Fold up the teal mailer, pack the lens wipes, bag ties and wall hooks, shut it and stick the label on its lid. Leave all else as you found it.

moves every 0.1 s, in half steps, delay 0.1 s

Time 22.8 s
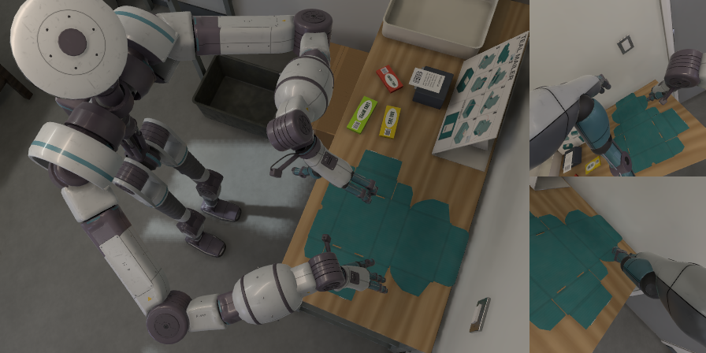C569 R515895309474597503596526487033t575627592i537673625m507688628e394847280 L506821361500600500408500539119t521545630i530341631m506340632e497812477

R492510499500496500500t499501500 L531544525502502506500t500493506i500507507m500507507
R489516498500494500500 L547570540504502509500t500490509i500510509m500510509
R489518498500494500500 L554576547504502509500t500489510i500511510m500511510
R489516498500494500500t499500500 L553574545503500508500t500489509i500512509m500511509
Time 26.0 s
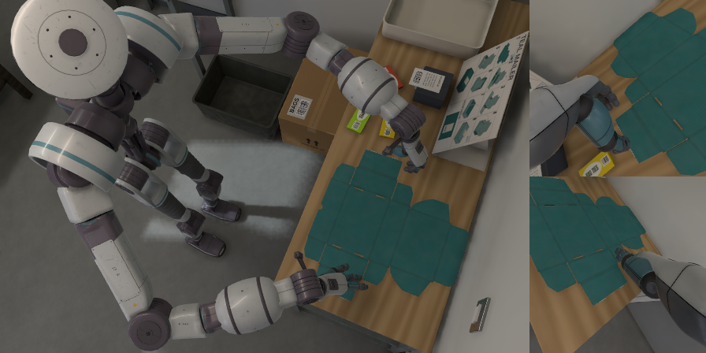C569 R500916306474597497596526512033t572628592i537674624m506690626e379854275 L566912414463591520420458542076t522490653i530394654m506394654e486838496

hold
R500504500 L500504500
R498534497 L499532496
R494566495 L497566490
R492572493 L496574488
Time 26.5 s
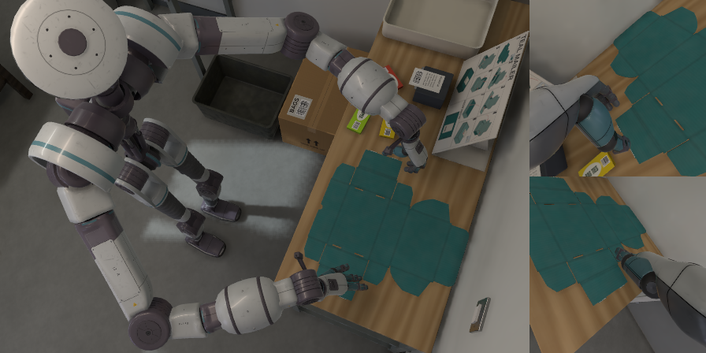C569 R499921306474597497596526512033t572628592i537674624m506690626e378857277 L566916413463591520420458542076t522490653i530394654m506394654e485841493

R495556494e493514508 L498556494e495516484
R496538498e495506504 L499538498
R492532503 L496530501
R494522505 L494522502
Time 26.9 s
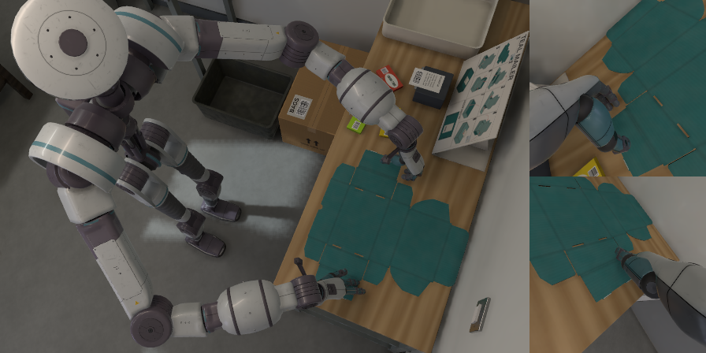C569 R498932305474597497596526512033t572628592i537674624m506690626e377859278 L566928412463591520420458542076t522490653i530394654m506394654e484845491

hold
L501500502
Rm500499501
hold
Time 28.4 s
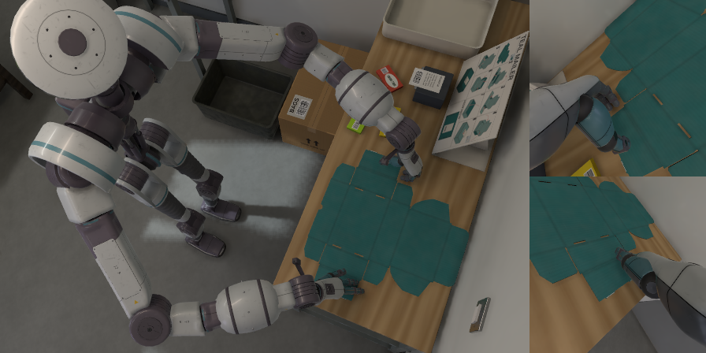C569 R498934305476597497596524512034t572628592i537674624m507690625e376860279 L565930412463591520420458542076t522490653i530394654m506394654e484845491

hold
R500506500501500504500
hold
Rm500498503
hold
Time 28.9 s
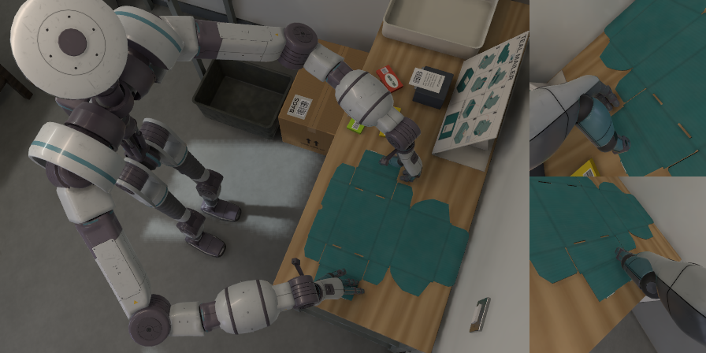C569 R498934305477597497596524512034t572628592i537674624m506690625e376860278 L565930412463591520420458542076t522490653i530394654m506394654e484845491

Rm500497503 L500502500
R500504500
hold
hold
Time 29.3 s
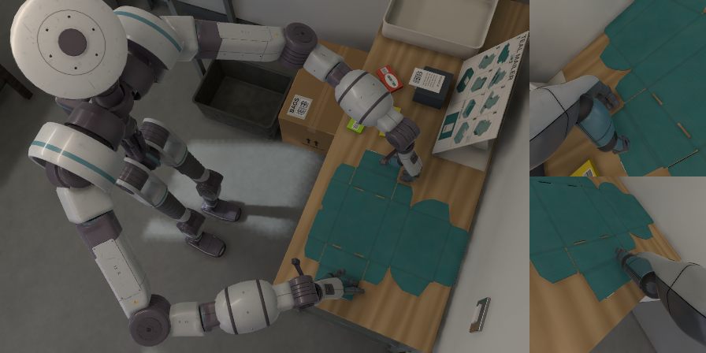C569 R498934305476597497596524512033t572628592i537674624m506690625e376860278 L565931412463591519420458542076t522490653i530395654m506394654e484845491

L503504500
L503508500i500499500
L500508500
Li500497500
Rm500497504
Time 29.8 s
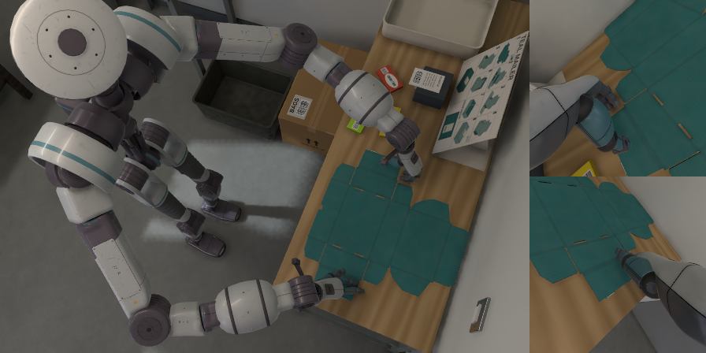C569 R498934305476597497596524512034t572628592i537674624m506690625e376860279 L565931412463591519419459542075t522490653i529396654m506394654e484845491

Li501496500
R497504500 L497506502
R488504504 L484504502i501495501
R476502508i500504496 L471502501
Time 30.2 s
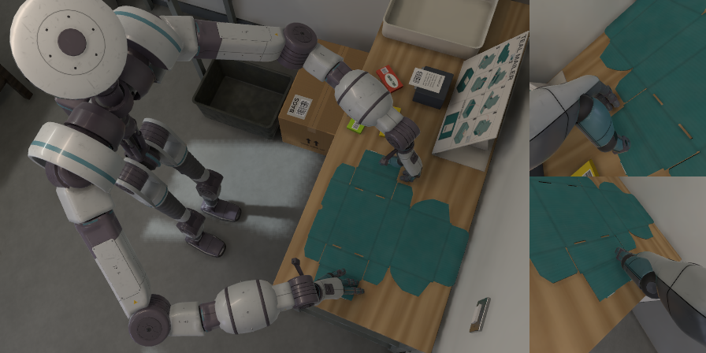C569 R497934305476597497596524512034t572628592i537674624m506691625e375860278 L565931412464591519419459542076t522490653i530395654m506394654e483846492

R463502507 L457504499
R455502503i500504495m501495505 L449506495
R449502498 L445506493
R446502495i500500499m501495505 L443506490
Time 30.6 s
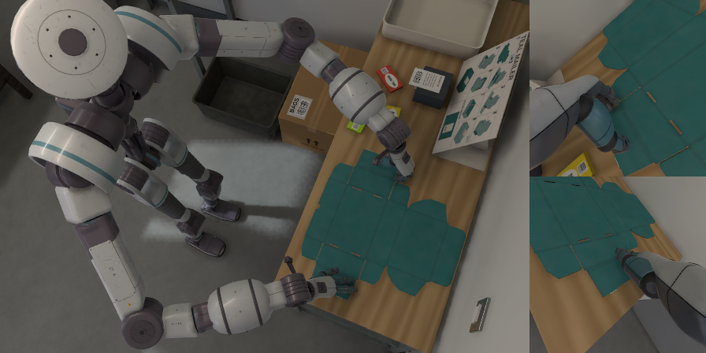C569 R489934307476597497596524512035t572628592i538678619m506690626e367860275 L556930412464592519419460542077t522490653i530392655m506393654e481847499

R445504493i500499501 L442506493i501500500e492500523
R442504493 L441508494i500501499
R442504495 L441508494
R444504494 L441506494i500501500
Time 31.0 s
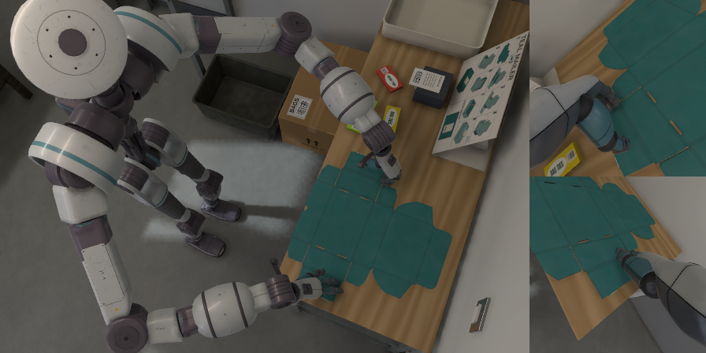C569 R478934305476597497596524512035t572628592i538677619m507689626e356857271 L544930410464592519419460542077t522490653i530393654m506393654e478848505

R442504493m500497504 L441504494
R442504493 L442506495
R442504493 L441506494
R442504493e460476482 L441506494i501500500
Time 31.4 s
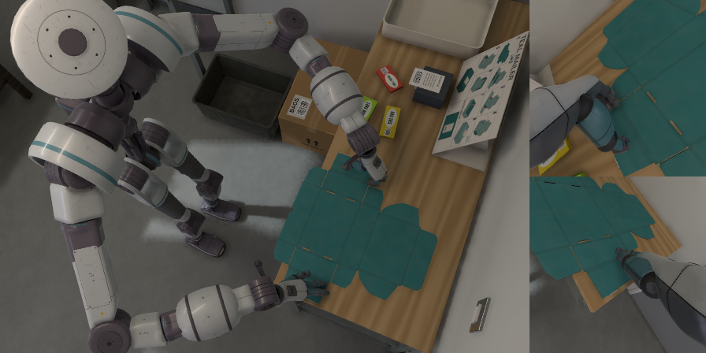C569 R466934304476597497596524512035t572628592i537677620m507690626e345854267 L532930409464591519419460542076t522490653i530394655m506393654e475849510

R442504495 L441506494
R442504495 L441506494
R442504493 L441506494
R448500491m500497503 L448502496502504503500e495498511
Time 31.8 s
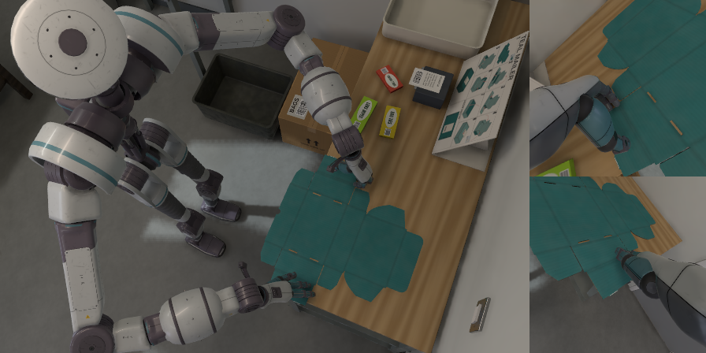C569 R454934303476597497596524512035t572628592i537677620m506689626e335848264 L520930408464591519419459542076t522490653i530394655m506393654e473851514

R481480484501496502500 L479480513502512503500
R521466475503490498500 L507458527501522504500
R556480464507480490500m500501499 L481464511501536504500
R571514458511470485500m500503497 L428488483502548503500i499500500
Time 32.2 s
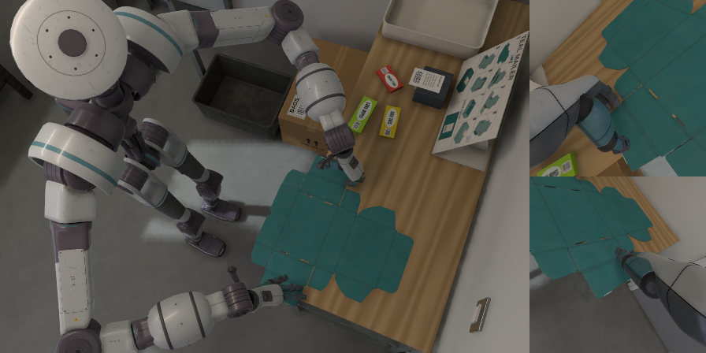C569 R453929298479598497596521518033t572628592i538677620m506687629e334845262 L516924411466591524425459552076t521490653i531394655m506393654e473846518

R577534453512468479500 L395502465501554502500
R581536448512466476500 L390498459500554500500
R581536448514466475500 L389500460501554502500e504506482
R579538449512468476500 L390502462501552504500e507506475
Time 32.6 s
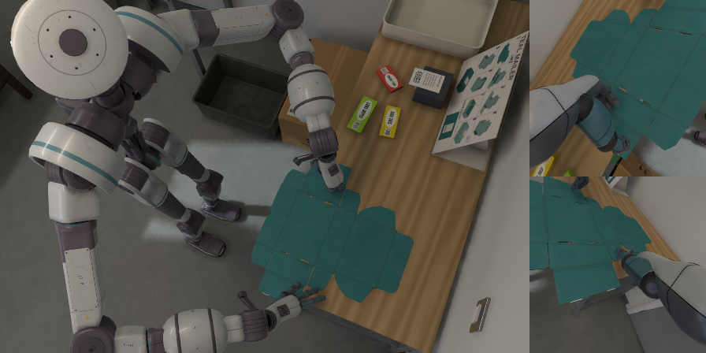C569 R471936289494600503590504544035t572628592i538677620m506689626e345851266 L495924404479591536451458577076t521490653i530394655m506393654e473848517

R583538447512468476500 L393502462500552503500e507512470
R582540450512466476500 L391502463500552503500
R571536458509470478500 L404502467501546502500
R560526463506476481500 L420500472501540502500
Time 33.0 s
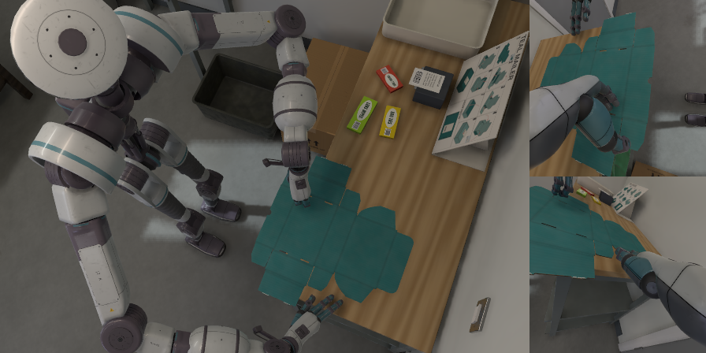C569 R489944278510598514575483564035t572628592i538677620m506690626e366863277 L472924396494591542485458589076t521490653i530394655m506393654e474851510

R552526466504478485500 L429500478500534503500
R535520480503484490500 L449502485500522503500
R515508494 L481502494501508502500
L496500498501502502500
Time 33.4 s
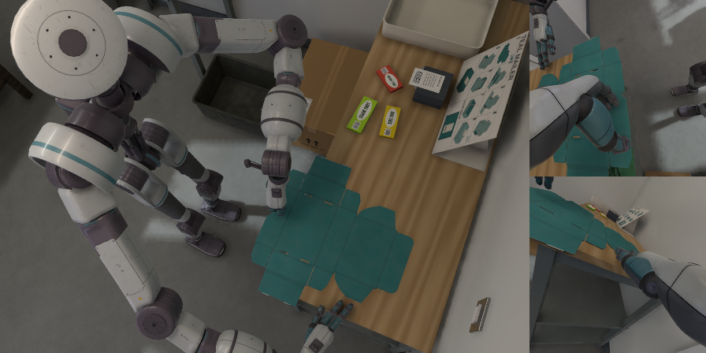C569 R499948273518596521563472573035t572628592i538677620m506690626e383864285 L460924392503591542504458591076t521490653i530394655m506393654e475853505

hold
hold
hold
L501502502
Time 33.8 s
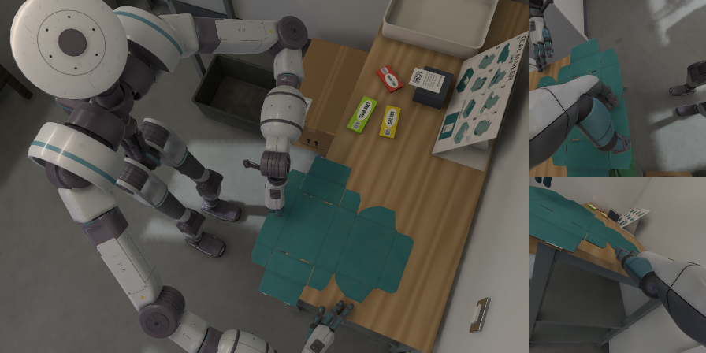C569 R499947273517596520563474573035t572628592i538677620m506690626e382864284 L459924392503591542505458590076t521490653i530394655m506393654e475853505

R500502500
L500502500
hold
hold
hold
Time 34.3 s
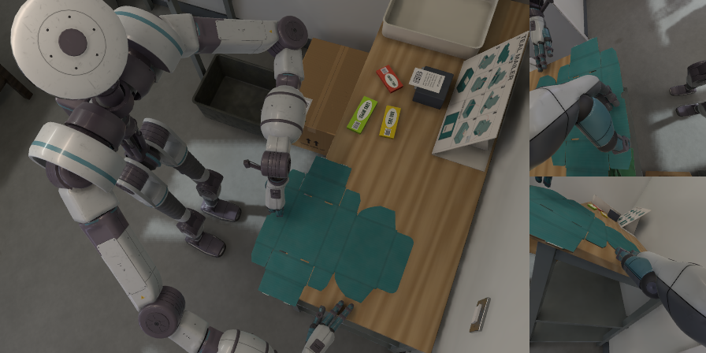C569 R499948273517596520563474573035t572628592i538677620m506690626e382864284 L460924392502591542505458590076t521490653i530394655m506393654e475853505

R498502504 L498516501
R498504507 L500532503
R497506510500502500500 L498540504
R497504510 L500536503500502500500
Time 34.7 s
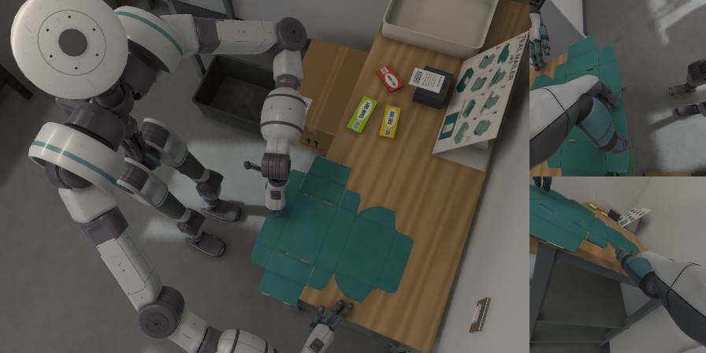C569 R498948274517597520564474572035t572628592i538677620m506690626e381864284 L460930393502590543505457590076t521490653i530394655m506393654e474855505

R497504510 L498536501
R500504510 L500536503
R510504527 L500524503
R521502549e499506506
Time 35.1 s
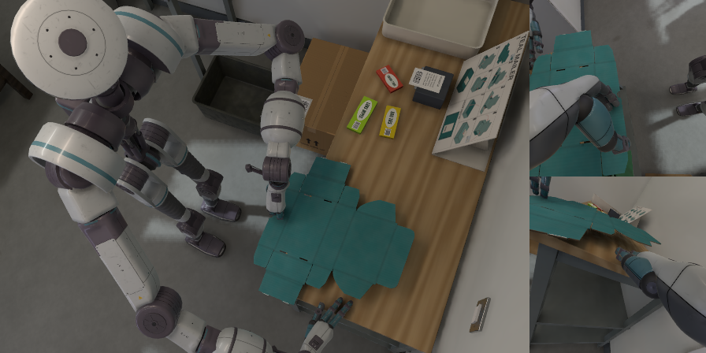C569 R499949277517596520564474572035t572628592i538677620m506690626e380866285 L459936393503590543505457590076t521490653i530394655m506394654e472858505

R524502559e503506508
R525502558e503508510
R525502558e507510512
R522504553 L500496500496504498500
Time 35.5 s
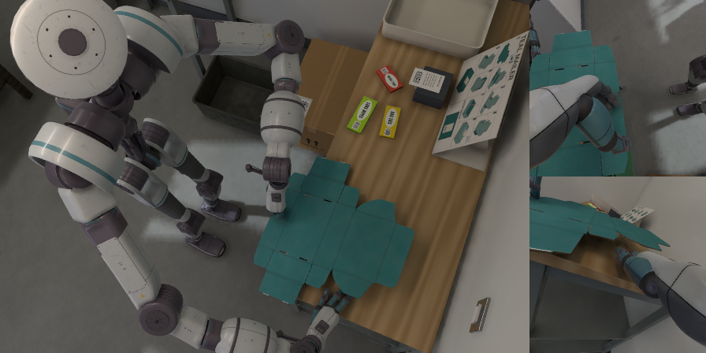C569 R504950291517597520564474572035t572628592i538677620m506690626e381867287 L459936393503590542506457590076t521490653i530394655m506394654e472858505

R515500531 L510470497483518487500e504476529
L522446493469530478500
Ri500501499 L538452484463532477500
L551474475465530479500
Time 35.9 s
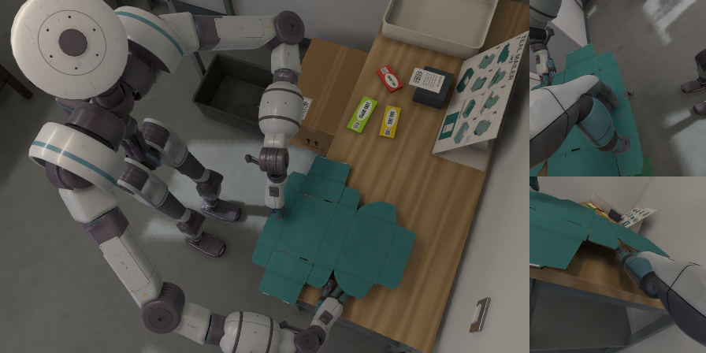C569 R506950294517597520564474572035t572628592i538677620m506690626e381868288 L465928390521595522518474595076t521490653i530394655m506394654e472851514

Ri500501499 L566494464465526479500
Ri500499500 L576506459463524480500
L578512458464522482500
L575514460467520482500
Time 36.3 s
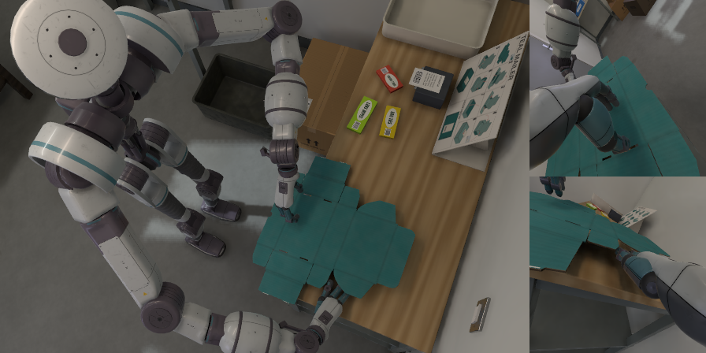C569 R506950294517597520564474572035t572628592i538677620m506690626e381868288 L481928380537593492533495594076t521490653i530394655m506394654e471850519

L551524472474516485500
Ri500500501 L528536484482508486500
R498500501i500501500 L511544495489504488500
Ri500500501 L502544499493502490500
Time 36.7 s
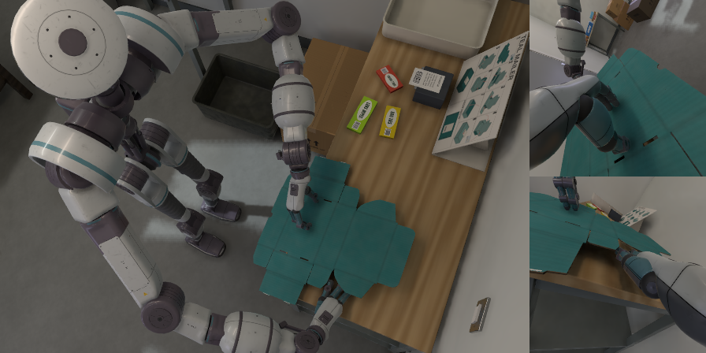C569 R506950295517597520564474572035t572628592i537677620m506690626e381868288 L489933375545586476540504591076t521491653i529395654m506394654e469852519

Rt499501500i500500499 L501536502i501499500
Rt501500500i500501498 L504532502
Rt500501499i500501498 L506528501t503498501
Rt501500499i500502498 Lt504498501i503498501
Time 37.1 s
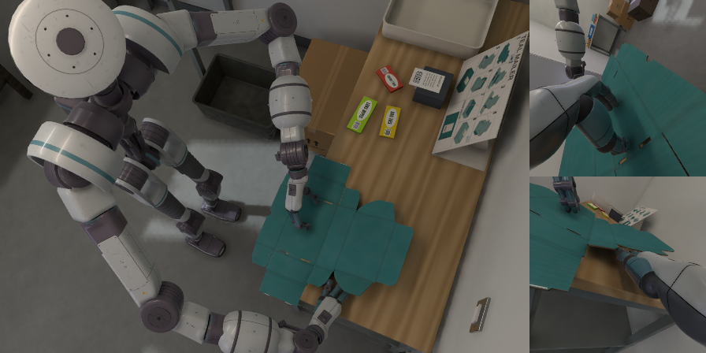C569 R506950295517597519564474572034t572628592i537676620m506690626e381868288 L488934375547584474540505591077t519492653i527396654m506394654e467854520

L506528501503500500500i504497501
R507474492500498500500t501500499 Lt505497501
R511438485500492500500i501501499
R502410486502490499500 Lt506497501i505496501
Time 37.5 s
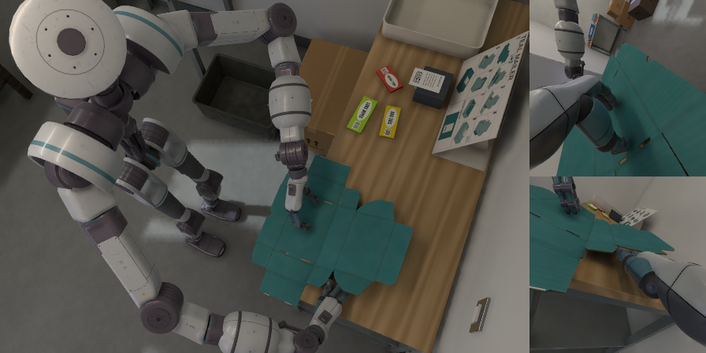C569 R507944294517597519562474574035t572628591i537677620m506690626e381866286 L489934375548584474540506591076t519491653i528395654m506394654e466855520

R482404499503490500500i501501498e467464455 Lt506497501i505496501
R464406512503490500500i501502497e449466451 Lt506497501i506496501
R455408516503490500500e440470452 Lt507497500
R441424521503490500500i501503496e434474457 Li506495500
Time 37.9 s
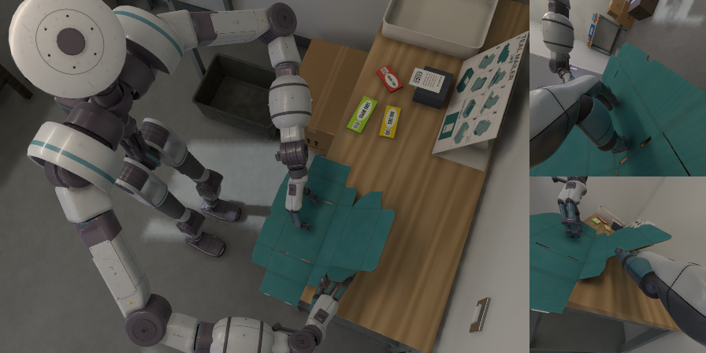C569 R499924295515597520557475578034t572628591i537676620m506690626e371859276 L489934375548584474540506591076t520491654i529395655m506394654e466854520

R433434527503490500500i501503497 Lt503497500i502500500m500501500
R454476529501488502500 Lt502493500i501503500m500502500
R491544529496486505500i502502498 Lt501495500i500503500
R510584527489482508500 Lt502496500i501501500m500501500
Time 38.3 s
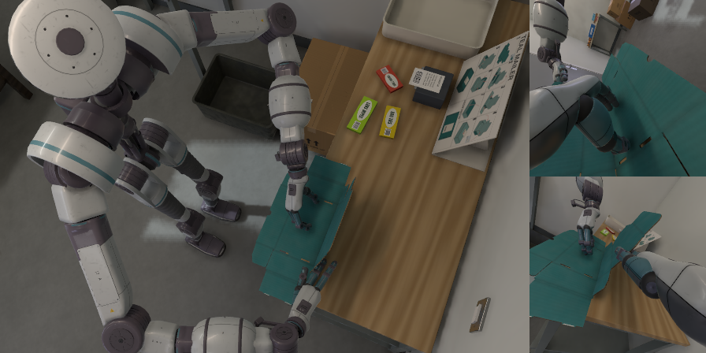C569 R489920301513597520551477583036t573628591i537680617m506690626e363857272 L488934375548584474540506591075t518491653i527396654m506395654e466855520

R499590526478480514500i502500499
R478564524478484511500i503500500e514498502 Lt504497501i503499501m500499500
R459530525i503498502
R451514524
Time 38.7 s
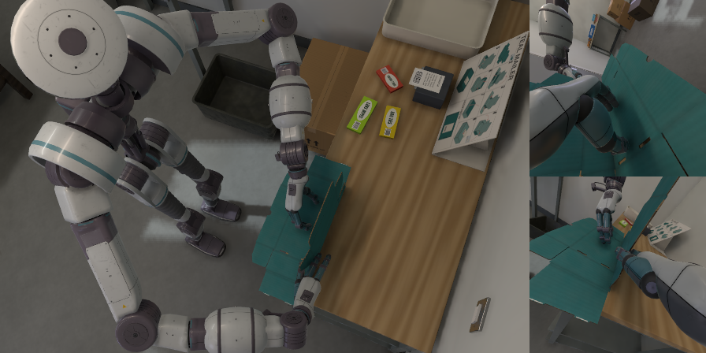C569 R484933307504599509544490589036t573628591i537680616m506690626e365858274 L488934375547584474540506591075t518490653i527396654m506395654e467854520

R453518527498498501500i503497504 Lt504499500
R471518521i504497504 Li503499500
R488512511t499500500i506496504 Li503498500
Ri507497503
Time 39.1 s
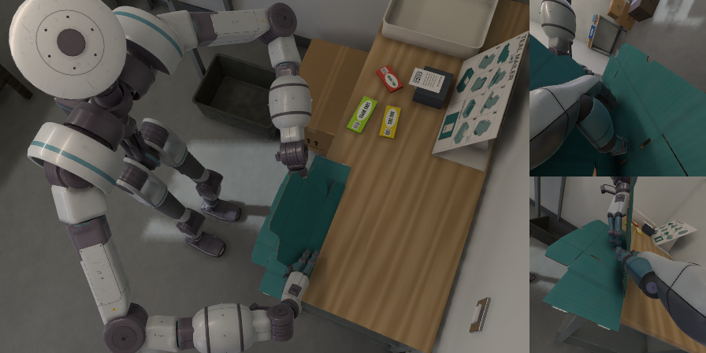C569 R477935310504599509545490589036t573628592i534678618m506690626e359859272 L488934375547584473541506591076t518492652i527396654m506395654e467854520

Ri507497503
Rt499501499i508497503
R512498479496498501500t499502499i508497504
R527486445496504501500i509497504
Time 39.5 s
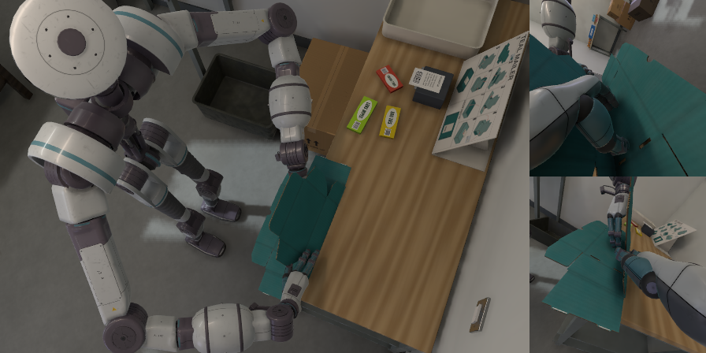C569 R478934309504599510545490589036t573628592i538678618m506690626e359859273 L488934375547584473541506591076t518491652i527396654m506395654e467854520

R520482413494512502500t499501499i506496504
R497488401495516504500t501500500i503498502e483470477
R475492402495520504500t501500500i502499501
R466494410494520505500i501500500 L506526501505498504500
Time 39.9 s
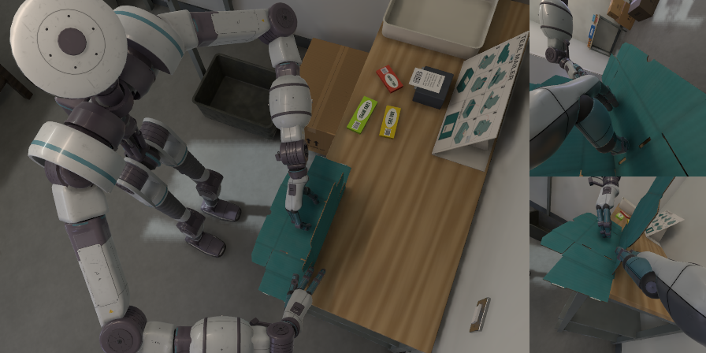C569 R477931290503600506556493582034t574628591i543675621m506690626e356854268 L488934375547584473541506591075t518491652i527395654m506395654e467854520

R453496446495520504500t501499500 L508526501506498505500
R440498489497520502500t500499500i496501498 L510526500509500508500
R426500525497518502500t499500500i495502498 L510526500511500512500
R419500545497516502500i495502498e410458479 L510526500511500515500e530476470
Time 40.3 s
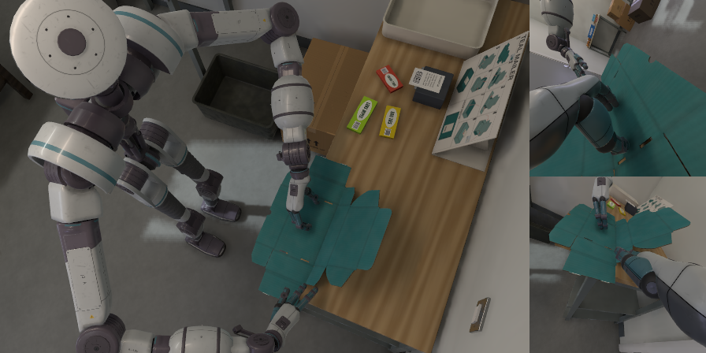C569 R464930285502600502568497573035t573627591i540676621m506690626e340848264 L489934375542587476540505591075t518490652i528395654m506395654e470851518

R415502553498516501500 L510528500513500518500
R413502554500518503500 L512528499515500521500
R411504555500518503500 L512528499518500524500
R414502556500516503500 L512528499519500526500
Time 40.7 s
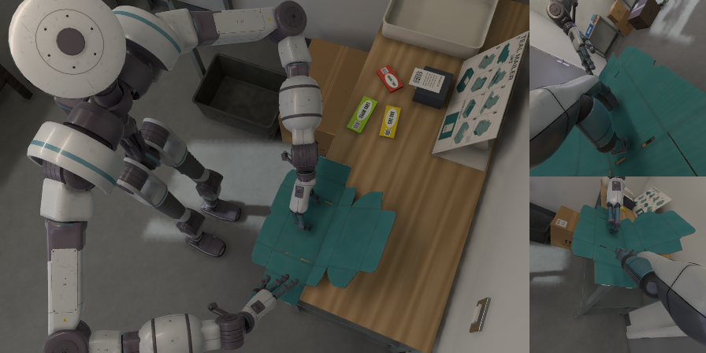C569 R444930297500600500578500563035t573628591i538677620m506690626e322837260 L490934375529594483540504592075t519490652i528394654m506395654e477844512

R414502556501516502500 L512528499518500524500
R414502556501518502500 L510530500517500523500
R414500556500518503500 L508530501515500521500
R414502556501516504500 L507530502513500518500
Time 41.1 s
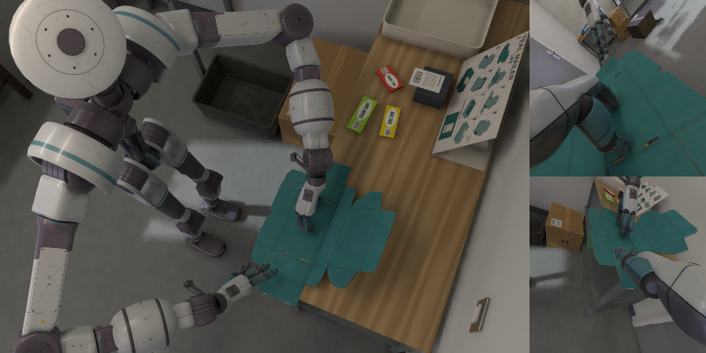C569 R425930309499600499585501552035t572628591i538677620m506690626e308827259 L491934374513599492540502592075t520489653i529394654m506395654e481841506

R420506556501516502500 L506530501511500515500
R429510559502516499500 L504530502509500513500
R444520566502514496500 L502530503510500510500e506506478
R460532574504512492500 L502530503509500508500e504504482
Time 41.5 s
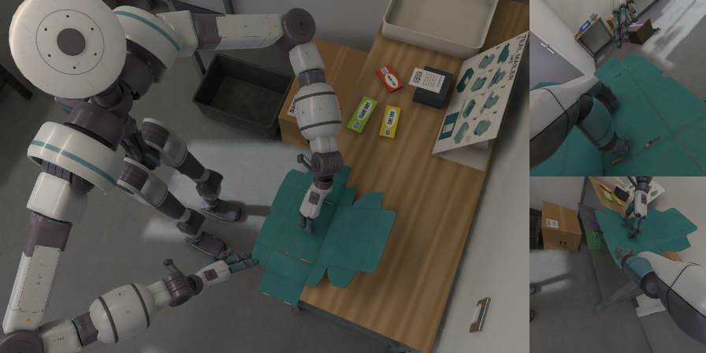C569 R409932323500600500591500541035t572628591i538677620m506690626e300822260 L491934374503600497540501592075t521489653i529394654m506395654e483841502

R475544581505512486500
R487552584507510482500 L499528506505500504500
R491556586506510481500
R494556586506510481500
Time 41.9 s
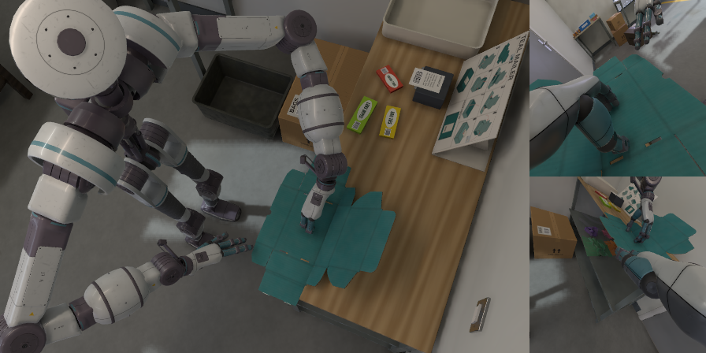C569 R405943341512599505593487533035t572628591i538677620m506690626e290841271 L491934374500600499540501592075t521490653i530394654m506395654e483841500

R497558584506508481500
R505560581505508484500e448604608
R521560569503506488500e477594594
R542556551e513582565
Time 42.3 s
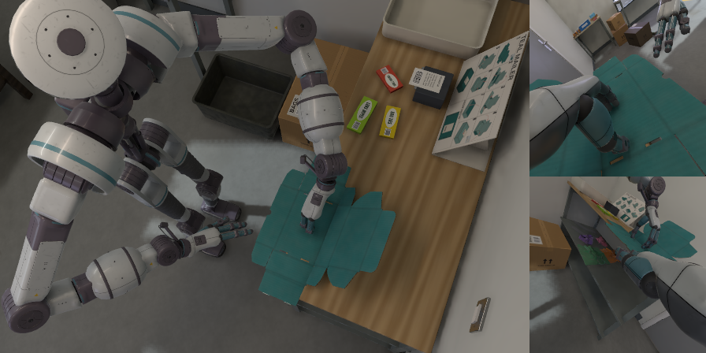C569 R406955359524597508593475527035t572628591i538677620m506690626e280863292 L491934374500600499540501592075t521489653i529394654m506394654e483841500

R557538523
R563514491
R549500479
R522500486
